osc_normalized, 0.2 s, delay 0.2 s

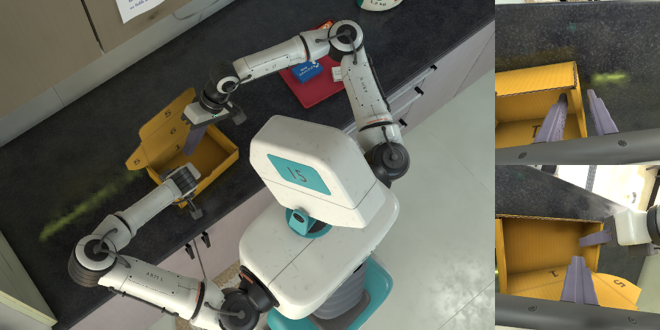R 466 16 128, 3 53 -85, 6 84 53, 0. L 452 113 36, 37 -2 -93, 1 100 -2, 36. Base. Camera -130 371 1619, 28 -27 -92, -70 -71 0

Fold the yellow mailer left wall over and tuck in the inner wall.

[-0.006, -0.022, 0.009, 0.000, 0.000, 0.000, 0.97, 0.027, -0.007, 0.028, 0.016, 0.260, -0.011, 0.43, 0.000, 0.000, 0.000]
